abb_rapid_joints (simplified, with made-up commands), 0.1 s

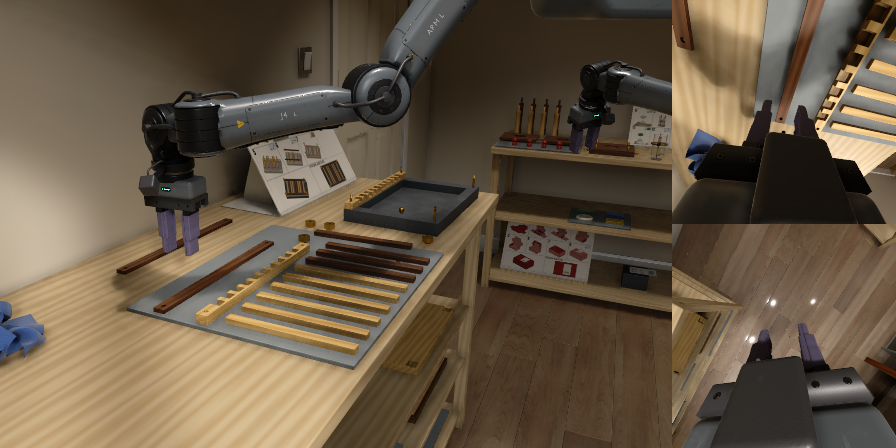R joints -14 8 10 114 -4 -83 3, 409 -377 144, 29 -20 -94, -11 -98 18, 40. L joints 3 31 79 57 -53 -86 -72, 171 759 99, 0 0 -100, -70 -72 0, 34. Torso joints 668. Base. Camera -814 890 469, 87 -37 -32, -39 -92 0
T_ROB_R: MoveAbsJ [-14.0,8.2,10.0,114.1,-4.5,-83.2,2.8], v10, fine, tool0;
T_ROB_R: g_MoveTo 40.1;
T_ROB_L: MoveAbsJ [2.7,30.6,79.3,57.0,-53.1,-86.5,-72.1], v10, fine, tool0;
T_ROB_L: g_MoveTo 34.4;
Set_torso [668.0];
Set_base [0.0,0.0,0.0];

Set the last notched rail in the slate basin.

T_ROB_R: MoveAbsJ [-14.0,8.1,10.1,114.2,-4.5,-83.2,2.8], v400, fine, tool0;
T_ROB_L: MoveAbsJ [2.7,30.7,79.3,57.0,-53.1,-86.4,-72.1], v300, fine, tool0;
Set_base [-21.4,-47.4,-1.5];
